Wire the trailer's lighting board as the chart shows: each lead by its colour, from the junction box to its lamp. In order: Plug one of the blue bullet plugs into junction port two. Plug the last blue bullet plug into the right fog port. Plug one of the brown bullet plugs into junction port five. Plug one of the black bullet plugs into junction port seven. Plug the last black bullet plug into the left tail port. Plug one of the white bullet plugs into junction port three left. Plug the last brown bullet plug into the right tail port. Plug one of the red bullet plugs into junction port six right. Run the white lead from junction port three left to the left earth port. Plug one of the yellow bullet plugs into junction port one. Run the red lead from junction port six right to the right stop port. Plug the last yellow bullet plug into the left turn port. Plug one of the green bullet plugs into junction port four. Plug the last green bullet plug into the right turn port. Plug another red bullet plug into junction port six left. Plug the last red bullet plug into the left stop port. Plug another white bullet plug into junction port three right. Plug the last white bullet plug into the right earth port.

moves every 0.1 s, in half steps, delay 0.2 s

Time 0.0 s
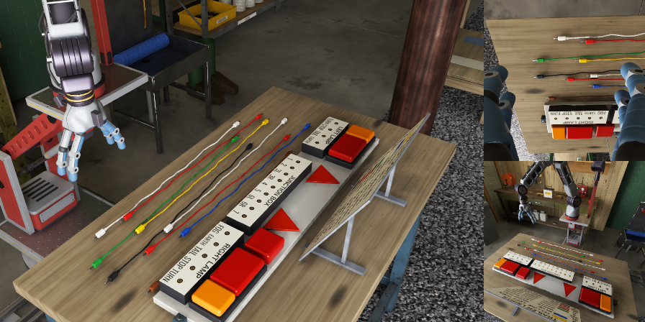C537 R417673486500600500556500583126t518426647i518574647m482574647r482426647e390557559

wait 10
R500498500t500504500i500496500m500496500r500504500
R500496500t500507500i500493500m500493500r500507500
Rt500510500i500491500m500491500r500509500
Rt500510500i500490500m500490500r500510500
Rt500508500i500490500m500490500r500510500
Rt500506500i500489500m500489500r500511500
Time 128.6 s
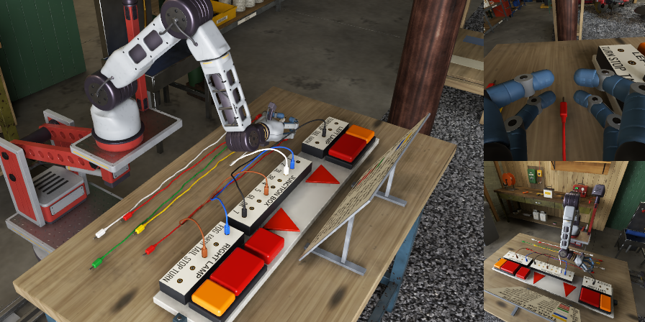C537 R540720600557526578580500441020t518482631i518518631m482519647r482481646e466620571

R500540508499500501500
R500546508
R500540503
R500530500
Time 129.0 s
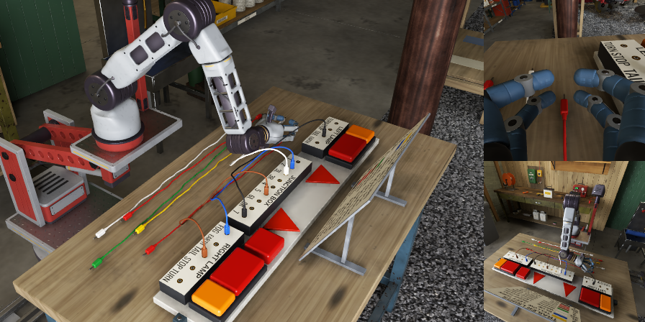C537 R540724601557526578580500441020t518482631i518518631m482519647r482481646e469622571

R500520500
R500510500
hold
hold
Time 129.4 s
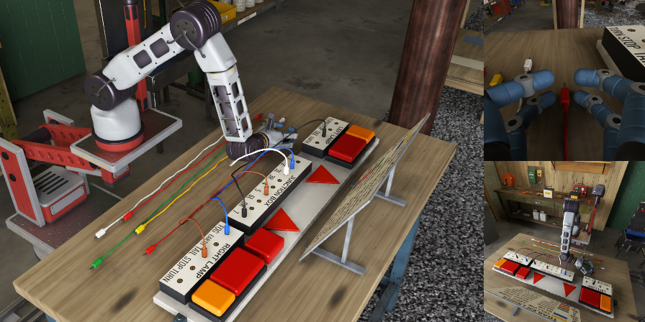C537 R540731602557527578580500441020t518482631i518518631m482519647r482481646e472627569

hold
Rm500483495r500517495
Rm500480492r500520492
Rm500481491r500519491
Rm500481490r500519490
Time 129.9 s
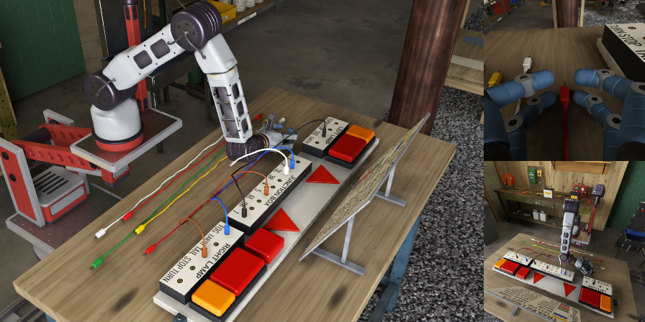C537 R540731601557527578580500441020t518482631i518518631m482516646r482484646e473627569

hold
hold
hold
hold
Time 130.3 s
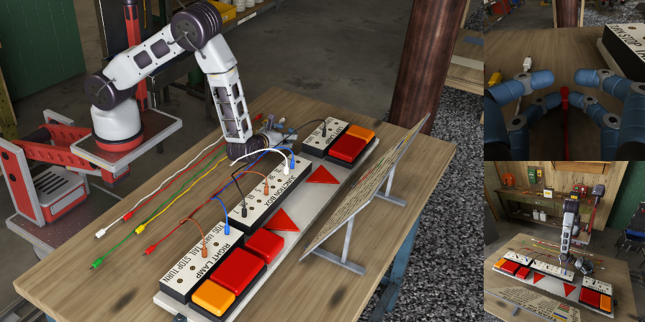C537 R540731601557527578580500441020t518482631i518518631m482511644r482489644e473627569

hold
R499480501
R497456500500496500500
R496424499499488504500
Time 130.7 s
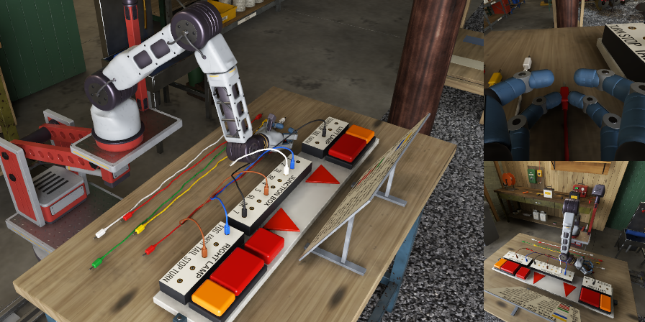C537 R540731601557527578580500441020t518482631i518518631m482511644r482489644e473627569

R499406493497482511500
R493388479494480517500
R488388459490482524500
R481400429486490531500
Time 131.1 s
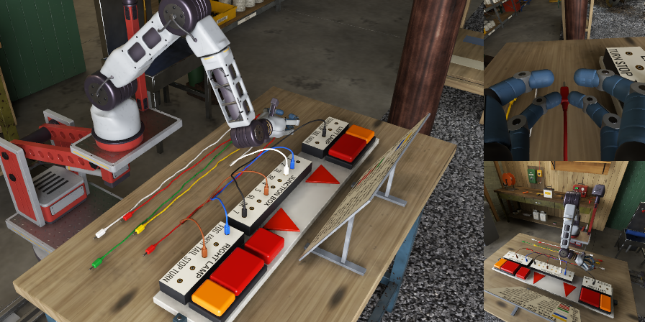C537 R539715601549531582585504448020t518482631i518518631m482511644r482489644e465618572

R478420407483498537500
R475442390479506541500
R474458382474512545500
R474472380473518549500
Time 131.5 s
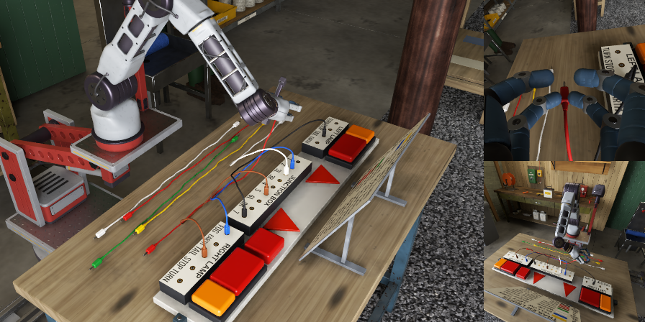C537 R535697585536549580585518451020t518482631i518518631m482511644r482489644e452607575

R475480378471522551500
R475486378470526549500
R475492381469530548500
R475498384466534545500
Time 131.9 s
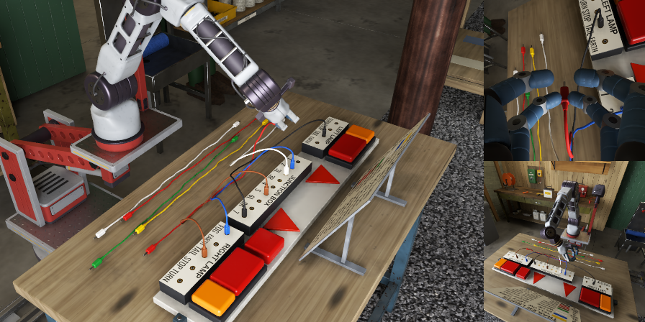C537 R529692560524573563569533436020t518482631i518518631m482511644r482489644e446605572

R478502387466536545500
R478506390466538542500
R479510391466540539500
R478514392464542538500
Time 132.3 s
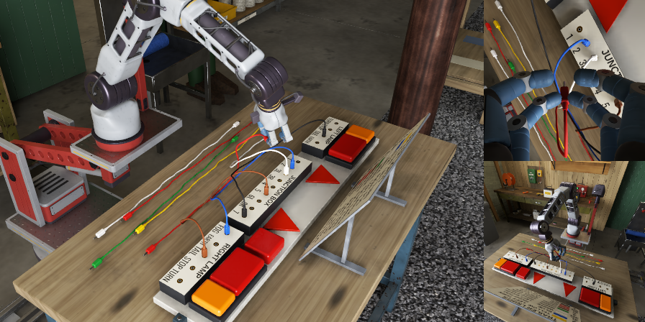C537 R524691535510591540540533414020t518482631i518518631m482511644r482489644e447607568

R478520392464542535500
R478534398464542535500
R478548407467540535500
R488566433474532531500
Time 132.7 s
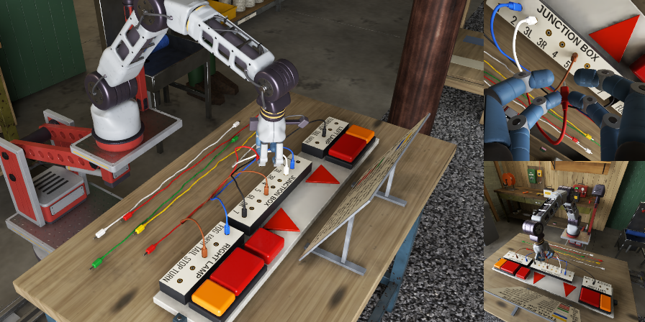C537 R519694512495599515506516401020t518482631i518518631m482511644r482489644e451612563

R493572462484520524500
R499564484494508517500
R500546494500502508500
R501522501
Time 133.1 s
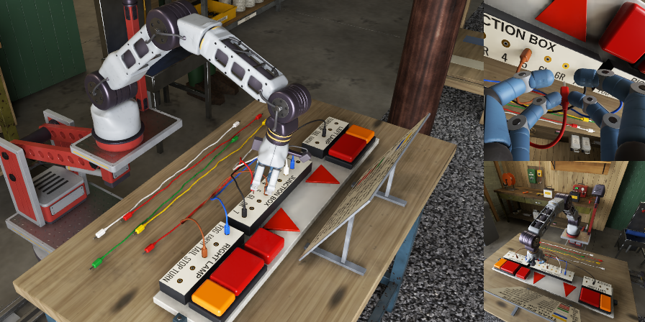C537 R516706499477597503485499401020t518482631i518518631m482511644r482489644e459622557

hold
hold
hold
R500514500500500503500
R500526500
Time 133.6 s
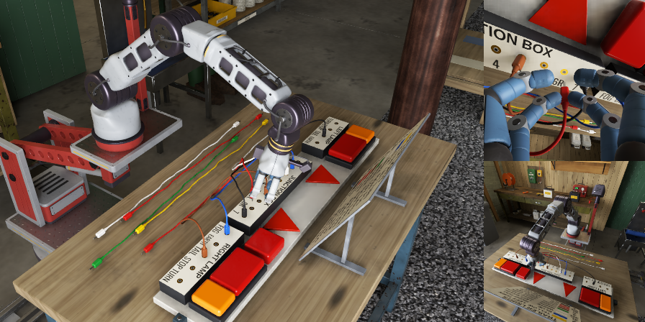C537 R516710499475597503484499401020t518482631i518518631m482511644r482489644e462625555

R500532500
R500526500
R500528500
R500526500
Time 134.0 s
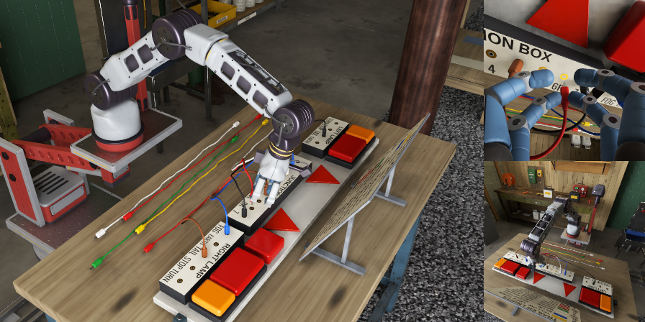C537 R516714499474596503484499401020t518482631i518518631m482511644r482489644e463627555

R499526501
R499528501
R497528500
R497530500
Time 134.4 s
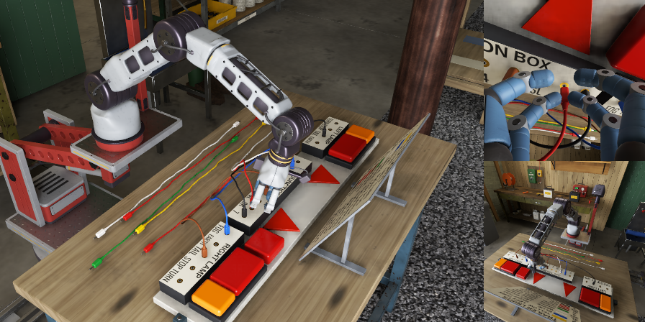C537 R516719499474596503484499401020t518482631i518518631m482511644r482489643e464628554

R497524500
hold
R499512501
R499508501
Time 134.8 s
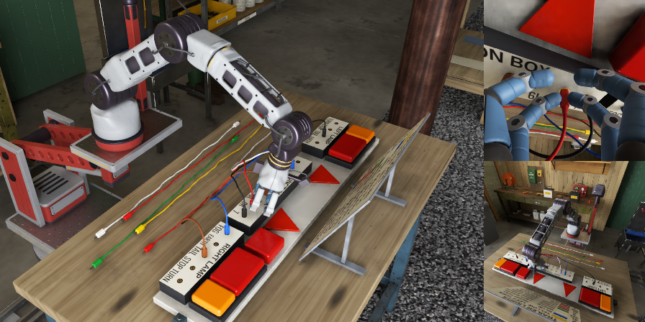C537 R516722499473596503484499401020t518482631i518518631m482511642r482489642e464629554

R499506501
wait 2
Rm500510499r500490499
Rm500509498r500491498
Rm500509498r500491498
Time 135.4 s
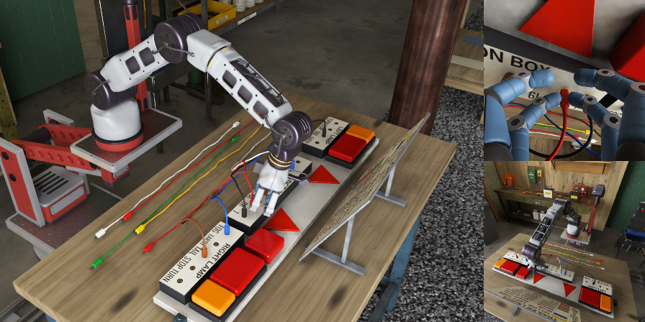C537 R516721499473596503484499401020t518482631i518518631m482511643r482489642e464629554

Rm500509501r500491501
Rm500503504r500497504
Rm500498503r500503503
Rm500497503r500504503
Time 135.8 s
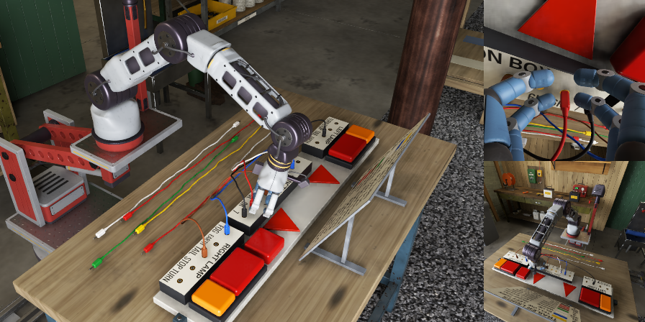C537 R516722499474596503484499401020t518482631i518518631m482521641r482479641e464629554

Rm500498502r500502503
hold
hold
R503480500499500499500
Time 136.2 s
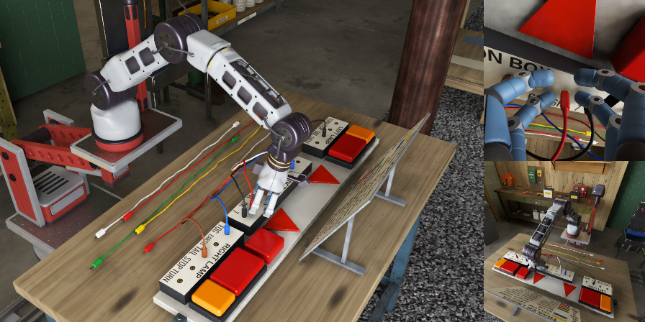C537 R516722499474596503484499401020t518482631i518518631m482520646r482480646e464629554

R506458500497498494500r500501500
R510428504500494486500
R514412514506486477500
R517404540514476472500
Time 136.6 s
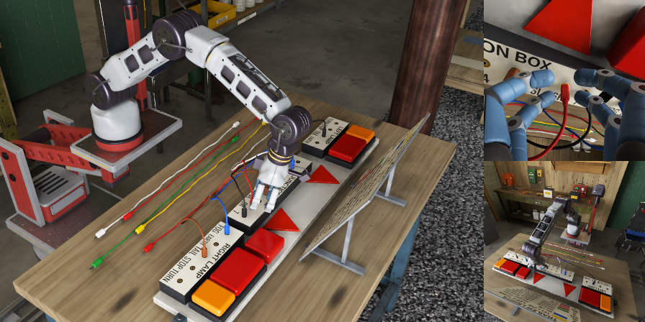C537 R516717499476597502485498401019t518483631i518518631m482520646r482480647e463627555

R522414568523466469500
R524436595528460469500
R525460610531456469500
R523480620533456470500
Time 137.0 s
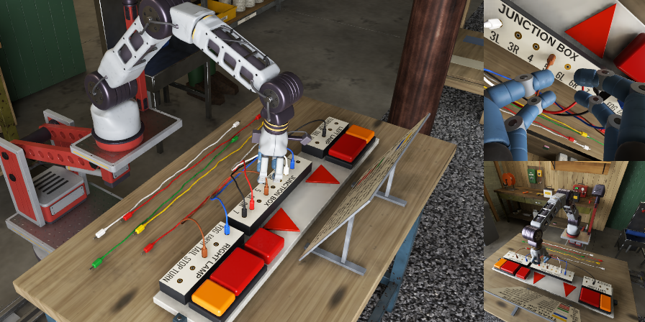C537 R521699509495599511505511401019t518482631i518518631m482520646r482481647e455616561

R522492622536456471500
R521500623536458471500
R519504622536460468500
R521508623536460468500
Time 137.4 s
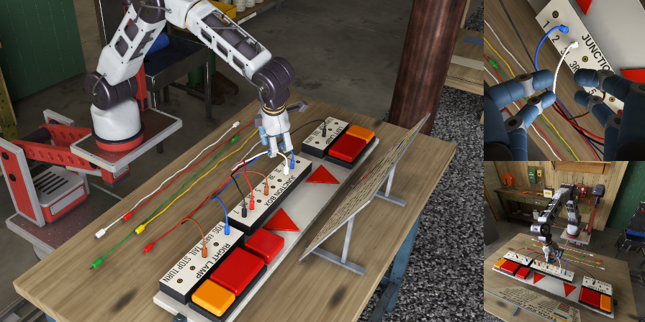C537 R525694534508594534539528412019t518482631i518518631m482520646r482481647e450609568

R519510622534462466500
R519514625534466463500
R518516626534470463500
R518520623534472463500
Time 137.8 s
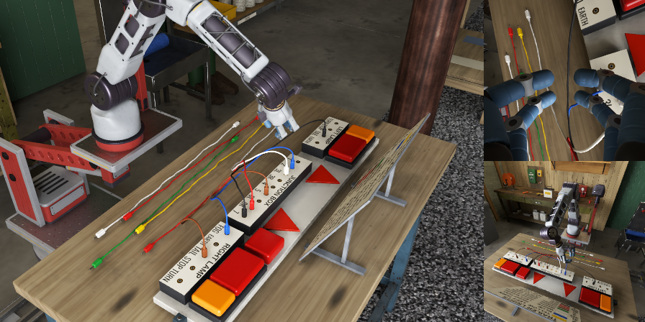C537 R529695560515580557567534434020t518482631i518518631m482520646r482481647e449606572

R518522623531474463500
R518526623530478462500
R518528623528480463500
R518532623527484462500
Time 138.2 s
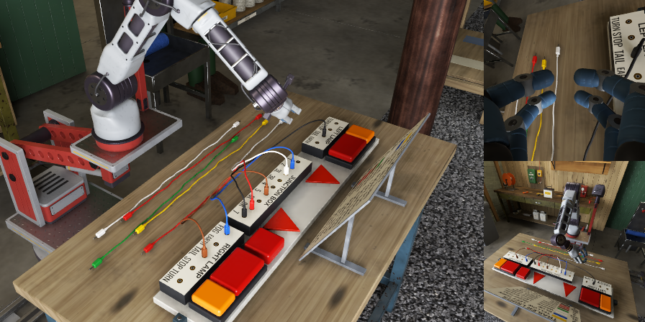C537 R533698586521561577586526456020t518482631i518518631m482520646r482481647e452607576

R518536623526486463500
R516544619523490466500
R515554609520494469500
R511564582514500477500
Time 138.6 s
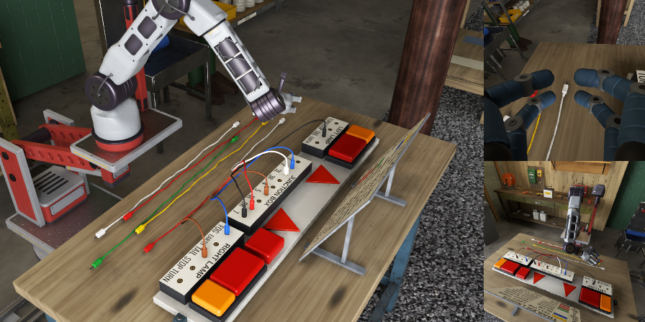C537 R536704611524539589595509470020t518482631i518518631m482520646r482481647e460610580

R507568552511504486500
R503556525
R501540510504502501500
R500518500
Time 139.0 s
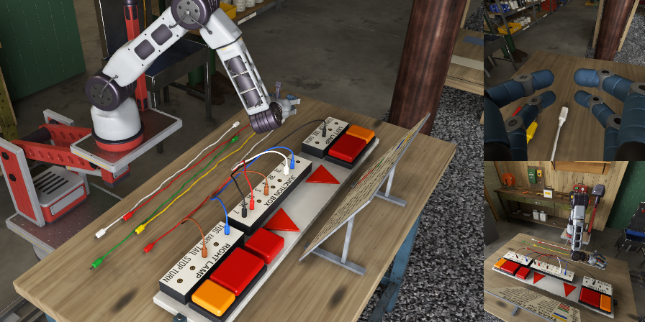C537 R538716627529526592596499470020t518482631i518518631m482520646r482481647e471619584

hold
R500500500
hold
R500500500
